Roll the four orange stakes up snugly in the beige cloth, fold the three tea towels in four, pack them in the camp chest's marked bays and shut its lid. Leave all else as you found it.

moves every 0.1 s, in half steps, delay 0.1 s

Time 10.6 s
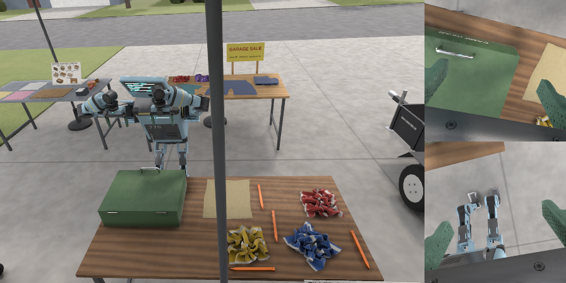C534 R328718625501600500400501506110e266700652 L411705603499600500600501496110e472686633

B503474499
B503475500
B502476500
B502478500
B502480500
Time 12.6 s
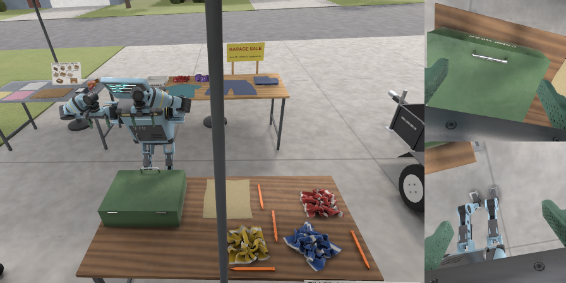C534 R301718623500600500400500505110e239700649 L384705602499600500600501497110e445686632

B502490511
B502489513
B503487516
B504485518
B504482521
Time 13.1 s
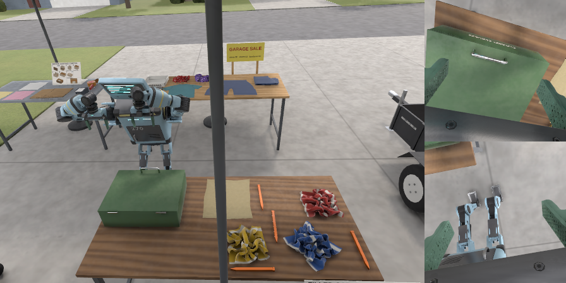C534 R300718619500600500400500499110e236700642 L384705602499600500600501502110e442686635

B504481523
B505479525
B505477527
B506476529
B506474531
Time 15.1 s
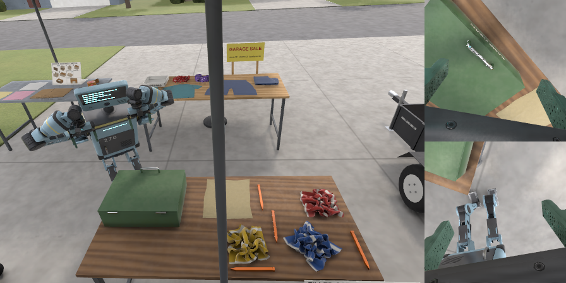C534 R298718573500600500416501445110e232700558 L378705604499600500583501556110e410687664

B510459548
B510460548
B510460548
B510460548
B510460548
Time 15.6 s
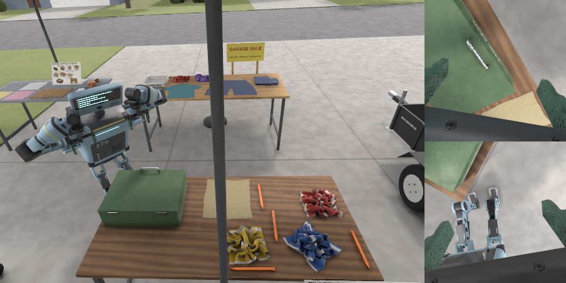C534 R303718558500600500428501431110e241700532 L376705603499600499571501570110e397687668

B510460548
B510461547
B510462546
B509462545
B509462544
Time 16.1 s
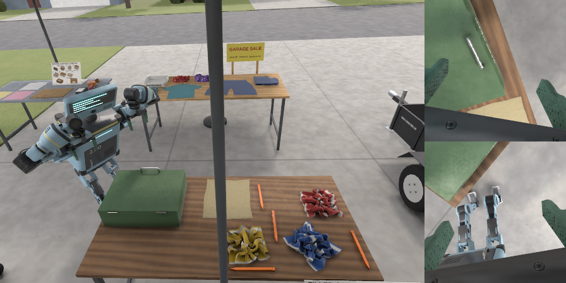C534 R310718547500600501440501420110e252700513 L375705603499600499559501581110e386686670

B509463543
B509465543
B508466541
B508467540
B508468538
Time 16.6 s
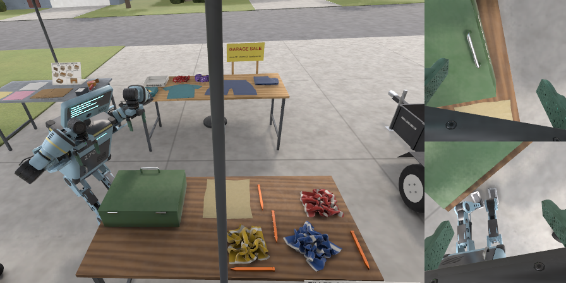C534 R319718536500600501454501411110e270700490 L373705602499600499544501590110e371687670

B508469537
B507471535
B506472533
B506474531
B506475530
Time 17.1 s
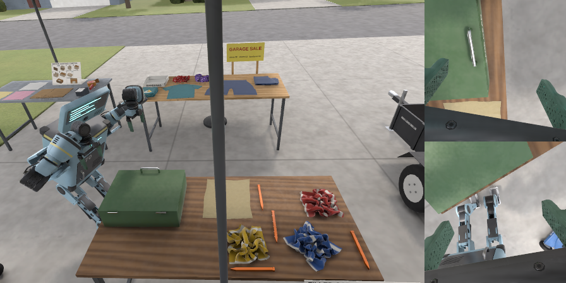C534 R327718528500600501466501406110e284700476 L372705601500600499532501595110e361687668

B506477528
B505478526
B504480524
B504482521
B504484519
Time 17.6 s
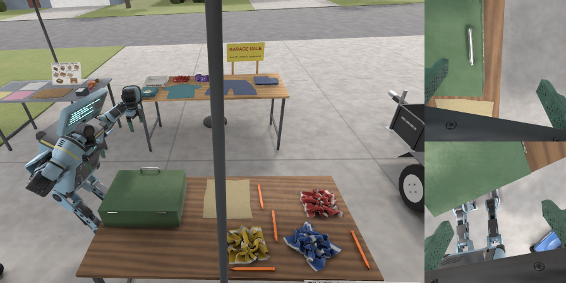C534 R334718524500600501476501403110e296700468 L372705601500600499523501597110e354687666

B503486517
B502488515
B502490512
B502492509
B501494507
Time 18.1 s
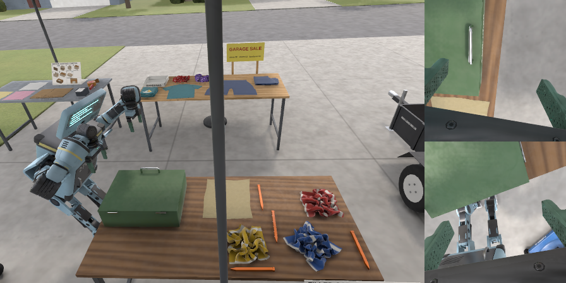C534 R338718521500600501481501402110e303700464 L371705600500600499518501598110e350686665

B501496505
hold
hold
R503502503500500500460 L500502503
R510508515499498496460e501492504 L498506513500500497500e492494518
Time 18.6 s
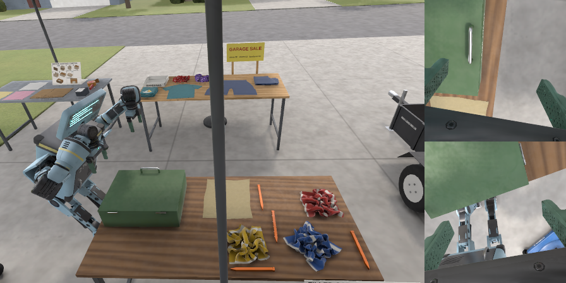C534 R339718521500600501482501402105e304700463 L371705601500600499517501599110e350687665

R521518527499498493460e503484510 L498512525499500496500e484490537
R533530545500496487460e517488520 L494516542498498494500e485500553
R545538559498496483500e532496528 L493522553499498493500e487512561
R550542565497496481500e541500536 L494528558501498492500
R550540565498494483500 L494526558499498490500
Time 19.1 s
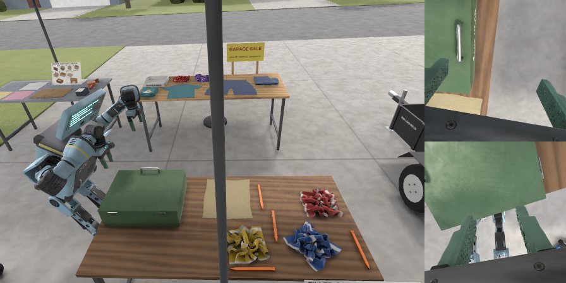C534 R348727534512599499485501401051e310698469 L370711612506600499516500599110e346688679

R549542563498494483500 L491526557498498491500
R549540563499496480500 L491526557498498491500
R547542565499496480500 L493526559501498492500
R549542563500494482500e536504545 L493526559501498492500
R549540563500494482500 L491526557498498491500
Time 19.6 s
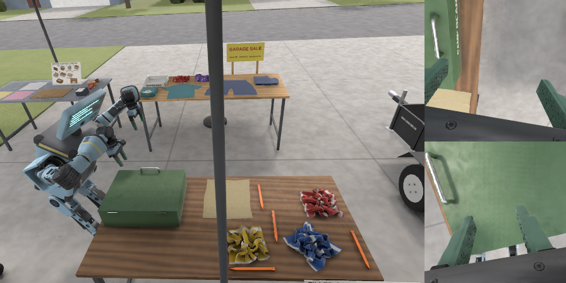C534 R362738551529596498490501401051e322699481 L368718628515599498514500599110e341695696

R549540563497494481500 L491526557498498491500
R549540563497496481500 L493526559501498492500e465528554
R549540563500496482500 L493526559501500492500e461528552
R541544563500496484500 L493526556498500491500e462536551
R532550559500496487500 L492530555498498491500e459536548
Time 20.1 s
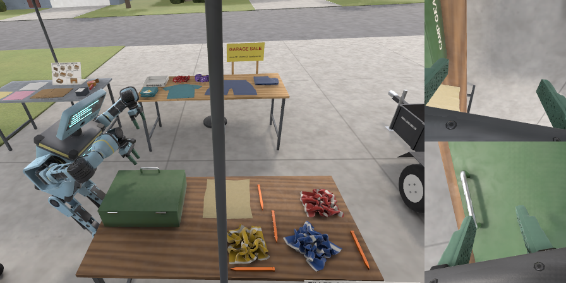C534 R375749568544590497494500400051e331703496 L366725643523597497513500599110e331704711

R518560555 L492534552499498493500e460538545
R508568549 L492534549500500494500e464542538
R501558538 L494528539500500494500
R499542527 L495520528
R500520513 L496510514
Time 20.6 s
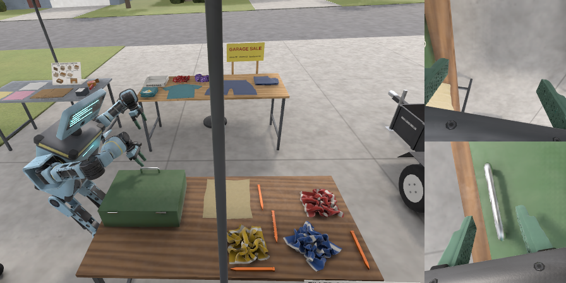C534 R378764580546589497495500400051e337710506 L364733655529596497512500599110e322713721

hold
R500500500
hold
R500502500
R504510499
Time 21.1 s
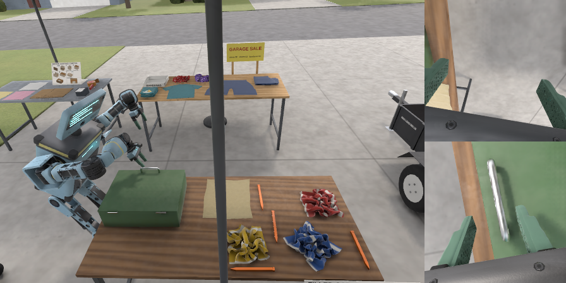C534 R378765580547588498495500400051e337710507 L364734655529596497512500599110e321714721

R510518497
R516530494
R520540493
R523542493
R523540493499498498500
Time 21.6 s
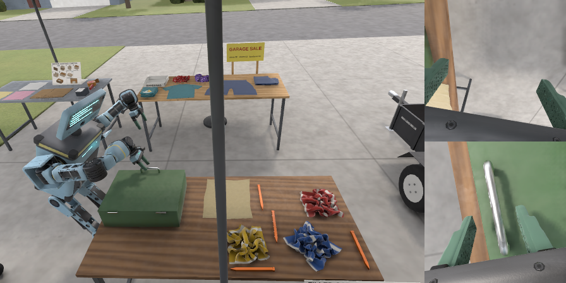C534 R383774579546589498495500400051e339715507 L364733655529596497512500599110e321714721

R517534496
R513524497
R507512499
hold
R500500500
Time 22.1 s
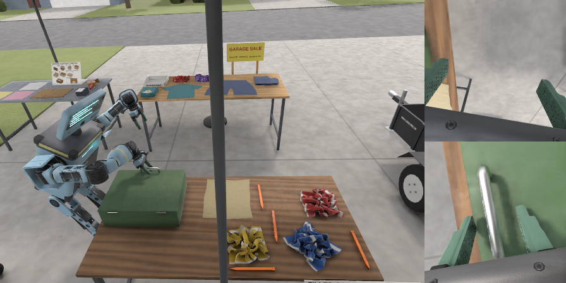C534 R385779578547588497496499400051e339719507 L364733655529596497512500599110e321714721

hold
R500500500502500499493
hold
hold
R500500500500500500493
hold
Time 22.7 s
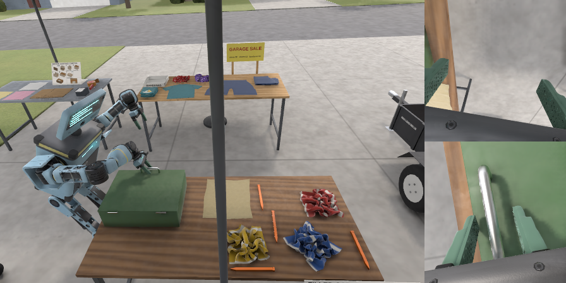C534 R386779578548588498496500400037e339719507 L364733655529596497512500599110e321714721

R500500500500500500493
hold
R500500500500500500493
hold
R500500500500500500493
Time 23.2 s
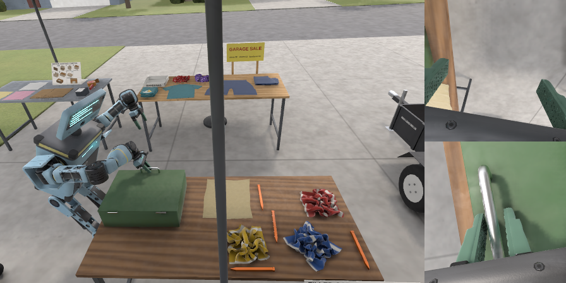C534 R386779578548588498496500400023e339719507 L364733655529596497512500599110e321714721

hold
R500500500500500500494
hold
R500500497498500501496
hold
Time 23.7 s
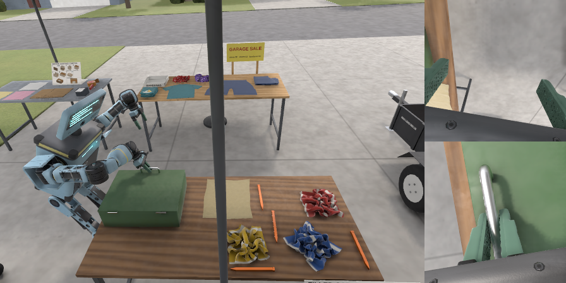C534 R386779579547588498495500400012e339719507 L364734656529596497512500599110e321714721

R500500497500500500496
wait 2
R500498497
R500490494503498500500
R500480494506498500500
R501470492508498501500
R499464490513498500500
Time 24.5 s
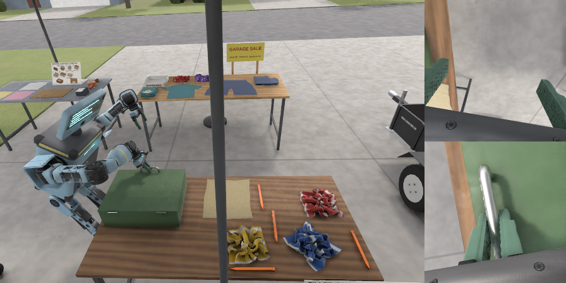C534 R385777578547588500495503400012e339718505 L364734656529596497512500599110e321714721

R500454487514498498500
R500446484517498498500
R500438479520500499500
R500434476521500500500
R501432473523498499500
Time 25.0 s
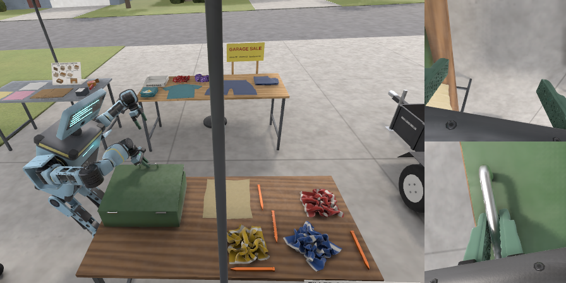C534 R385764576548587515495519402012e334715494 L364734656529596497512500599110e321714721

R501432470523498499500
R500434466523500499500
R500436463521500497500
R500438460523500496500
R500438457523500496500
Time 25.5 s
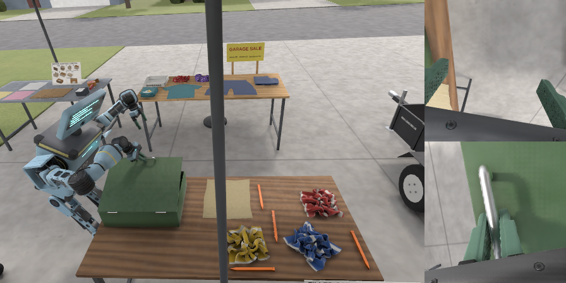C534 R385747569548581533496540408012e327715480 L364734656529596497512500599110e321714721

R501440455521500497500
R501442452521500497500
R501446452523500499500
R501448449523500499500
R502452451521500497500
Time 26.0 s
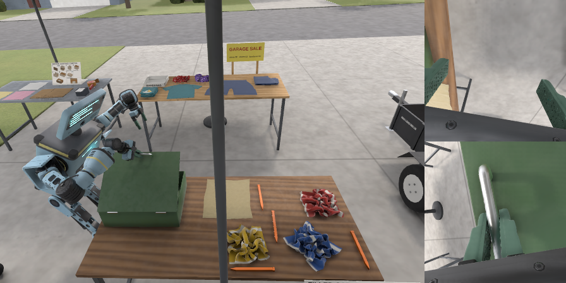C534 R384731559549572550496558419012e318717469 L364734656529596497512500599110e321714721

R502460453519500497500
R503466458516500497500 L502500499
R503472463513500497500
R502484475509500498500
R502494487
